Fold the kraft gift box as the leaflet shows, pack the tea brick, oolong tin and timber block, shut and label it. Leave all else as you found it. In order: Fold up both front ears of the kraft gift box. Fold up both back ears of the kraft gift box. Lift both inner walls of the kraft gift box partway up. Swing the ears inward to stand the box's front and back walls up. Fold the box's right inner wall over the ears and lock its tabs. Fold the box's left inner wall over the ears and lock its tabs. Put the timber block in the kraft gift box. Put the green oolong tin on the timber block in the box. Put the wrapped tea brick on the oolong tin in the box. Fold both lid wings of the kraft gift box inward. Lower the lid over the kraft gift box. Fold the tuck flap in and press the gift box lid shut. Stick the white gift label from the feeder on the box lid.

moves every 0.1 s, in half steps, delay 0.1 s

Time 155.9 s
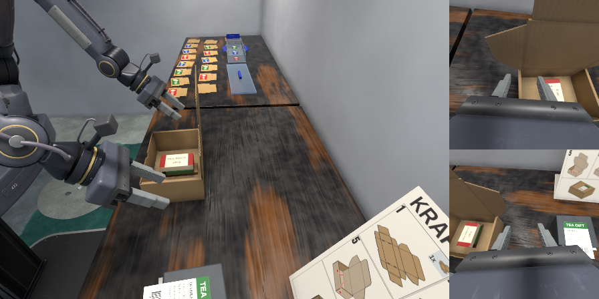C538 R471587330573564524530502405057e386485319 L464594423576565496497498400056e380489425

R532492506507496469500 L513472586499510468500
R532492506507496469500 L511472585499510468500
R534492506509494469500 L513472586499510468500
R532492506510494472500 L512472581498510470500
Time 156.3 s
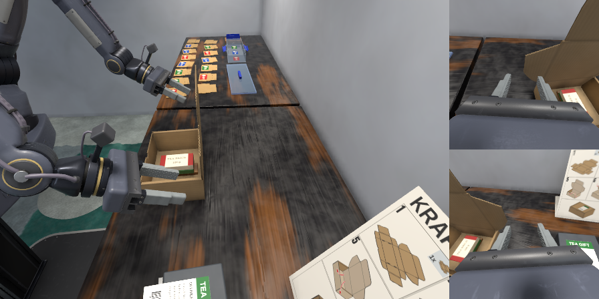C538 R479586331584544531534500406057e395492324 L467588442589544490489499401056e380493444

R520494503508496479500 L507482556499508478500
L499494519
hold
hold
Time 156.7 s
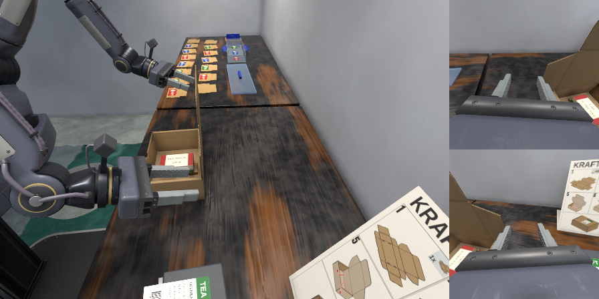C538 R482585332588533535537500407057e399495324 L469585451593533485484501401056e380495450

hold
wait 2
L501498498
hold
hold
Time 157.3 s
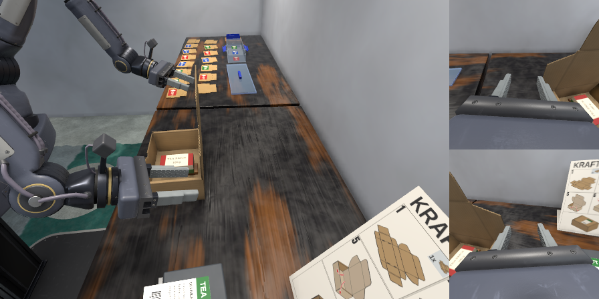C538 R482585332588533535537500407057e399495324 L469585451593533486485501401056e380496449

hold
R521500508499500504500e505506515 L521500495499500502500
R543500516500500506500 L545500493500500506500
R552500521499500508500 L557500491499500508500
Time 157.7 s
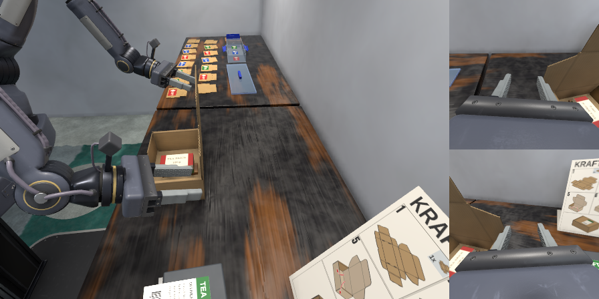C538 R487585334587535535537500407057e400496326 L474585451593535486485500401056e382497449

R544500519499502508500 L549500488499500508500e520512482
R523500530 L529498474e517506477
R501498537500500500500 L508498462500500500500
R481494527500494487500 L488496470500504487500
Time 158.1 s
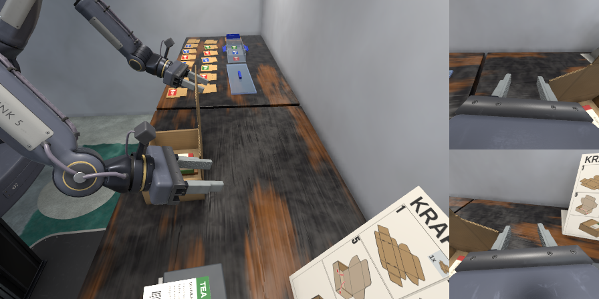C538 R493585340586538534536501407057e400498329 L482586446591538485484499401056e385498445

R469494514501488479500 L473494479501512479500
R463496514502480484500 L468496477502520484500
R461500518501474492500 L467498473503526492500
R464500523500470496500 L469500467501530496500
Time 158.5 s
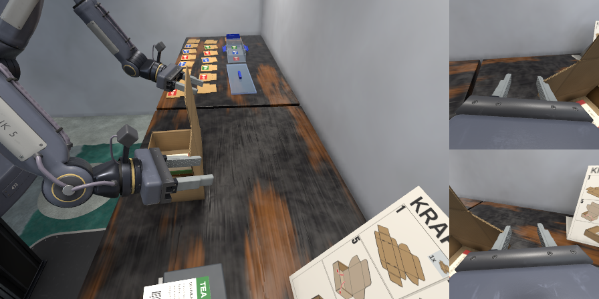C538 R487585341585529545547497412055e402499327 L475585443592529475473503404054e385499448

R466500528499470497500 L471500464501530498500
R470502529498472499500e506506496 L477502464503530499500
R472502530498470499500e507508498 L480502463503530499500
R475502533498470499500 L480502461502528501500
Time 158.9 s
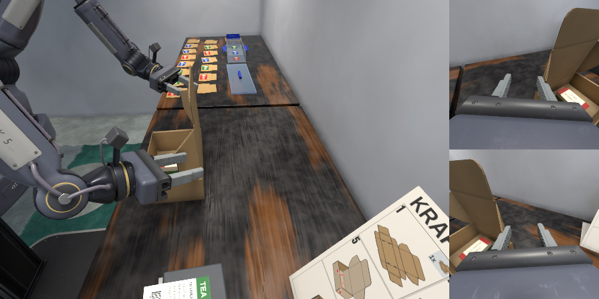C538 R480585347573528562565495424056e403499324 L471585436585528456453504412055e385500451

R477502534498470499500 L485500460502528501500
R487498529499468502500 L495498468501532503500
R501498522498466506500 L506496479500536504500
R504496518498464506500 L508496484500536506500
